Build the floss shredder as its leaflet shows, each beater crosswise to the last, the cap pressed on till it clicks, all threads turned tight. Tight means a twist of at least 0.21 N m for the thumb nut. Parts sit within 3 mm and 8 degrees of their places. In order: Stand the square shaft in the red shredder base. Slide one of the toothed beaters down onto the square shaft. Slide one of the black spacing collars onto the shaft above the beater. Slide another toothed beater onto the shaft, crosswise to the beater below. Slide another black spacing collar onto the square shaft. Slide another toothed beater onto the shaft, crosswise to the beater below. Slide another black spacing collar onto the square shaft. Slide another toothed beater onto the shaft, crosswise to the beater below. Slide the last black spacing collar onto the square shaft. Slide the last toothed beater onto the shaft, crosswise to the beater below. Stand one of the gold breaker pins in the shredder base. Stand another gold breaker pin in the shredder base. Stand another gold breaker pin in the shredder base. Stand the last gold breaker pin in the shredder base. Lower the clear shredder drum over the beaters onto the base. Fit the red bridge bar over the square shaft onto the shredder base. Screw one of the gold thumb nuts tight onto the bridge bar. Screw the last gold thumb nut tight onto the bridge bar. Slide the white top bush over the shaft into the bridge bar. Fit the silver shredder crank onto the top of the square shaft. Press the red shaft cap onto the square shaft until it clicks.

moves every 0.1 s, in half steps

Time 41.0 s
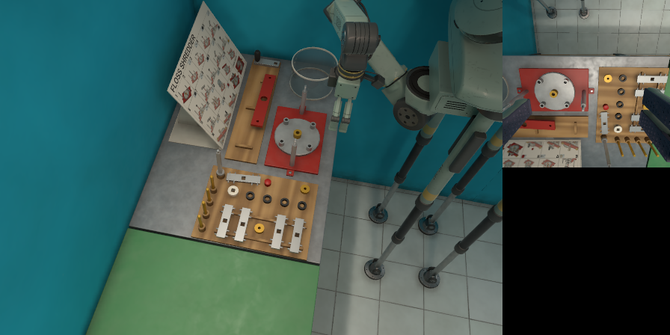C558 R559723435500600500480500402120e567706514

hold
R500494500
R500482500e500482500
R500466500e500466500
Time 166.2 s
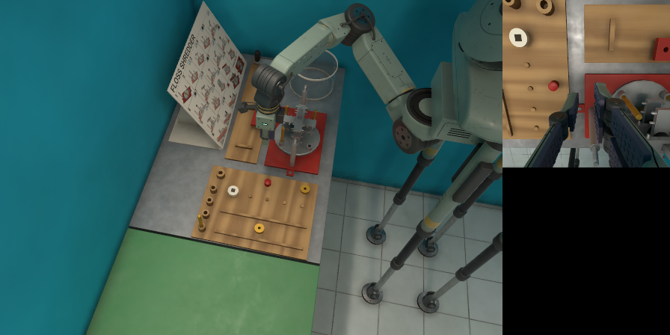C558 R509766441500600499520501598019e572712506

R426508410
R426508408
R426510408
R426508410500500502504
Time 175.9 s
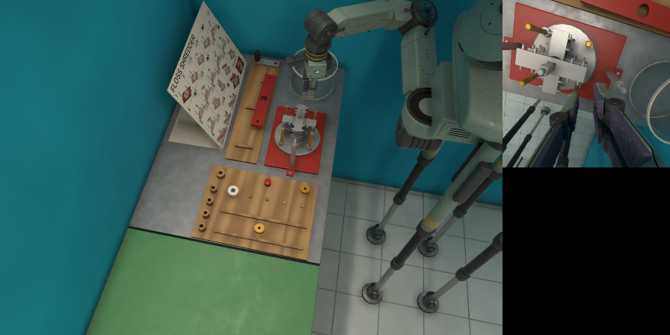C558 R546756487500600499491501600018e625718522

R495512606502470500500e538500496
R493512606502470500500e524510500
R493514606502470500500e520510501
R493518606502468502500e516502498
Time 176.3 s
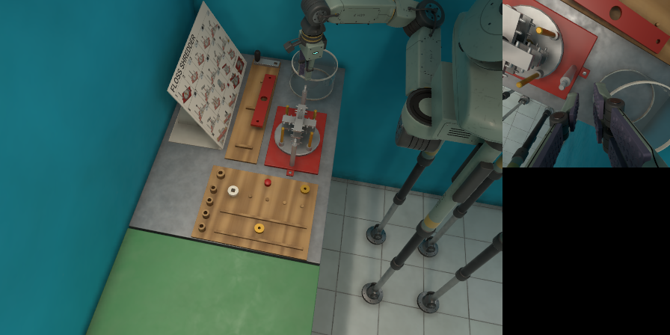C558 R545759509501600499469501595018e631719522

R494522608502468502500e510508501
R493522604502470500500
R493524604500470500500e495512505
R491524604500470502500e492498501
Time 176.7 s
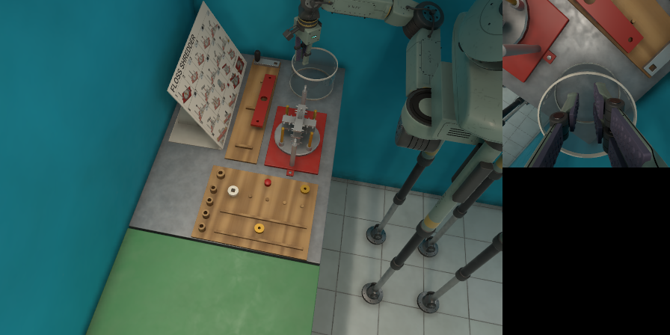C558 R544764531500600499449501586018e632722523

R493524606502470502500
R493522592504474499500
R493518574502480500500
R495512549502486502500
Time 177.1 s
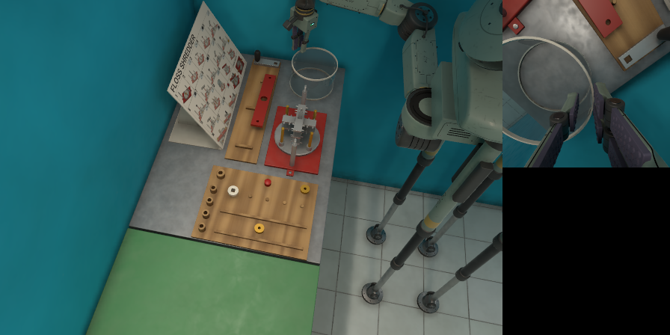C558 R543768548501600499436501577018e628724524

R497506521
hold
R498500500
hold
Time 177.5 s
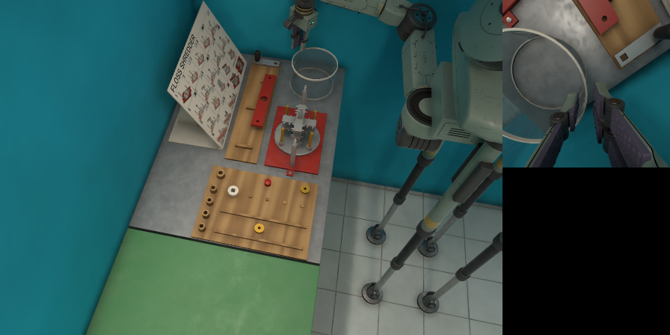C558 R543768550500600500435500576018e628724524

R498510500
R498530498
R498546498
R500546500
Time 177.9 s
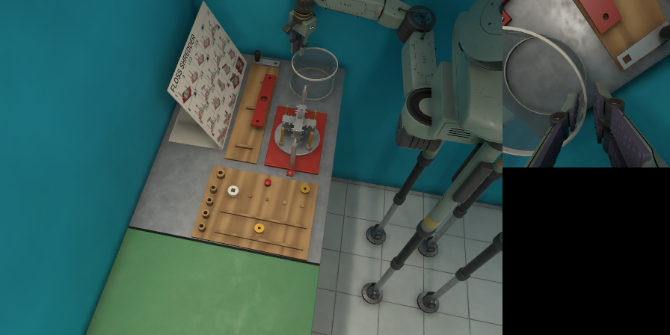C558 R543775550500600500435500576018e628727524

R500534500
R500522500
R500512500
hold
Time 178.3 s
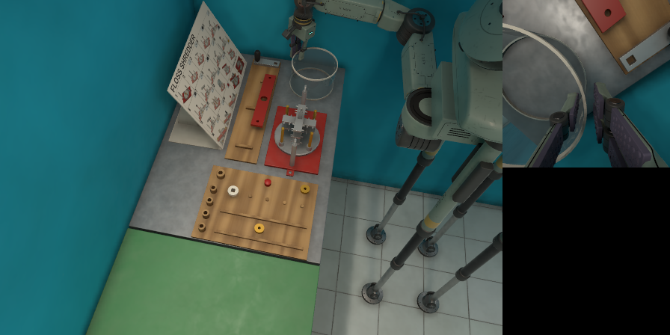C558 R543779550500600500435500576018e629729525

hold
R500500500500498500482
hold
hold
hold
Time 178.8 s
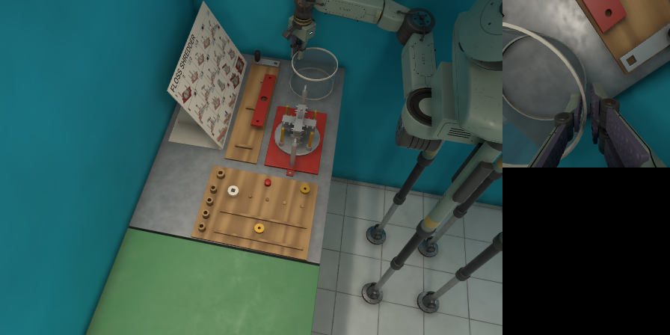C558 R543779550500600500434500575006e629730525

hold
hold
hold
hold
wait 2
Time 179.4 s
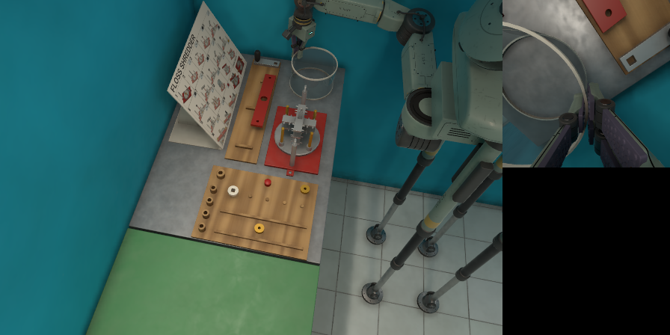C558 R543779550500600500434500575002e629730525

R500480500
R497458496
R496428486
R492410475500498498500
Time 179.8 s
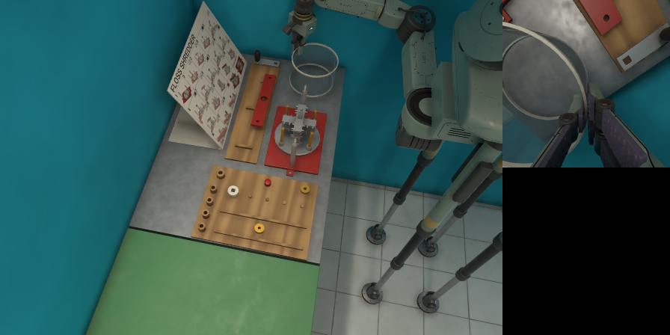C558 R542772549499600500434500575002e628726524

R489398463500496498500
R487398453500494498500
R484398448500494500500
R484400448498494500500
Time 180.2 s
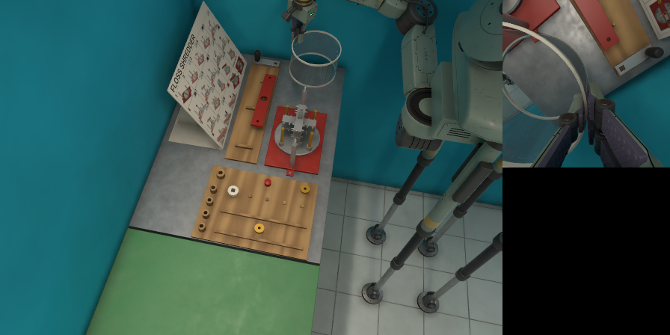C558 R539750540500600501431499573002e624715521

R487414451
R487432451498496498500e474474490
R483458438500494498500e477486493
R476478421500490500500e477490495
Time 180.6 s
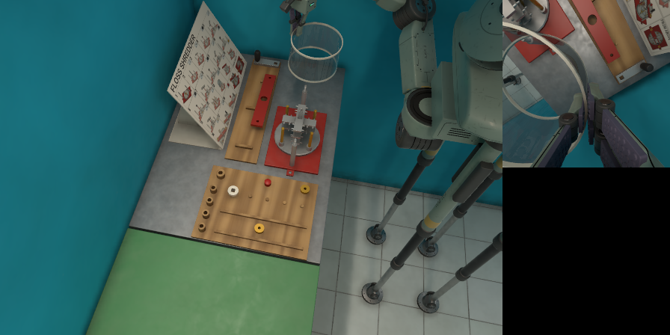C558 R536736529500600500429500570002e620709519

R472490403500488500500
R469494395498488500500
R468498393498488498500
R468500393498488498500
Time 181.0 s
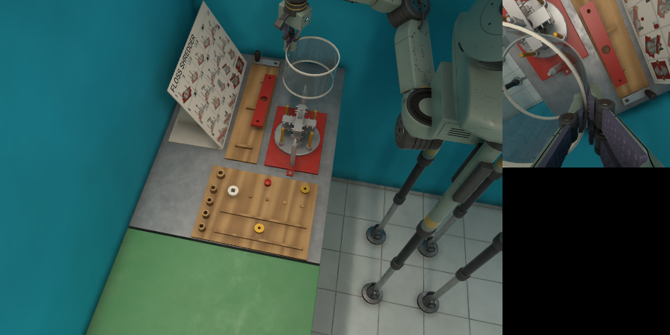C558 R530735508500600500423500564002e614706517

R468506391498488500500e452498493
R468514393500490500500e449504495
R475526409498490500500
R479534428498492500500
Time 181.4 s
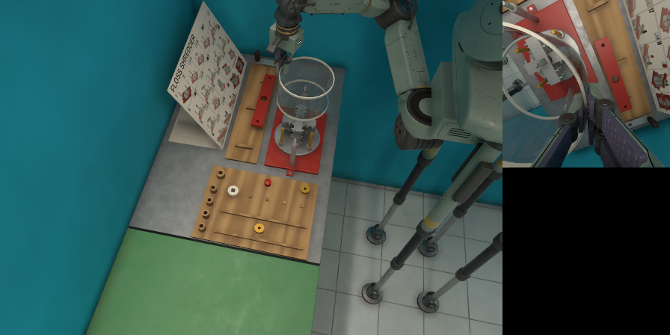C558 R524737487500600501419499558002e604706516

R488546457498494500500
R495550480
R499534496498500498500
hold
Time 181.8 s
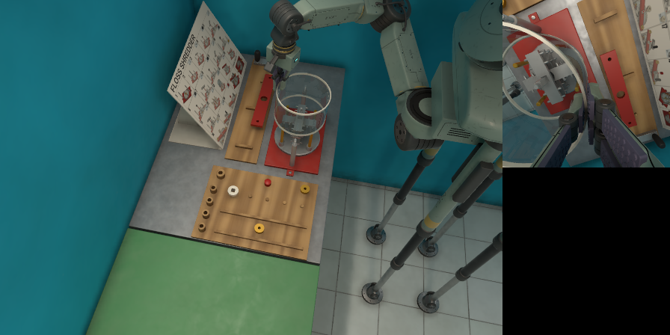C558 R522746481500600500417500556002e602709517

R500500500
hold
R500502502
R500510502498500498500
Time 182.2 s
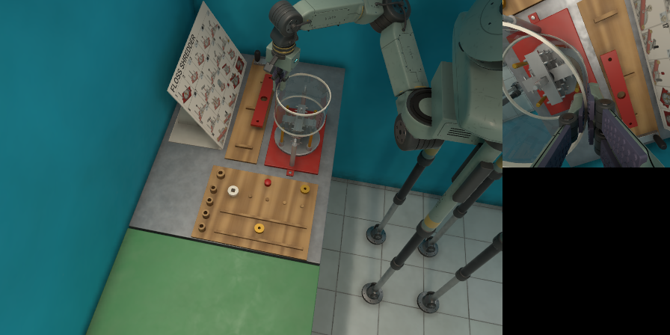C558 R522747481500600500417500556002e601709517

R500524502497500496500
R500546500497500496500
R500564500
R500576500
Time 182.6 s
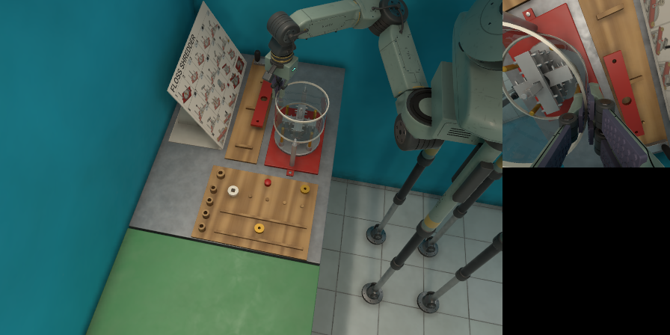C558 R522758481502600499417502556002e601713519

R500574500
R500562500
R502552500
R500534500
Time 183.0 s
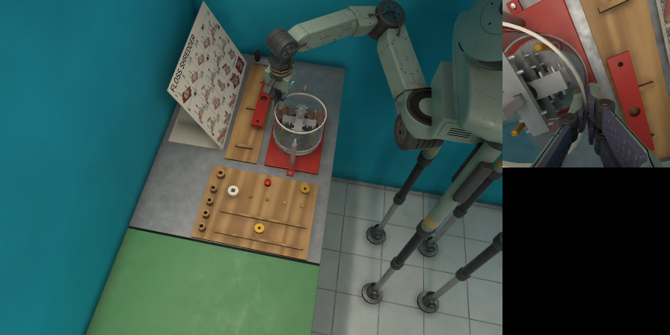C558 R522770481502600499417502556002e602720521

R500522500
R500518500
R500518500
R500518500
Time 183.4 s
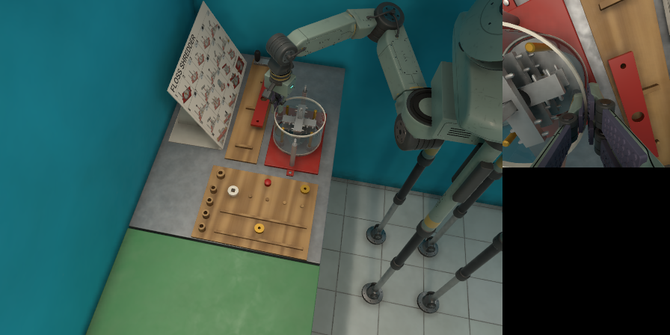C558 R522774481502600499417502556002e602722522

R500514500
R500510500
R500508500
hold
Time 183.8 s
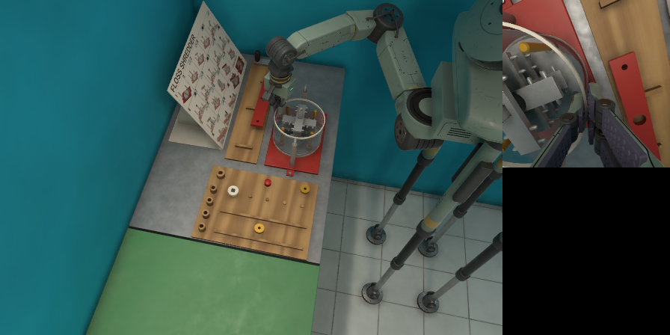C558 R522777481501600499417502556002e602723522

hold
R500502500500500500510
R500502500500500500508
hold
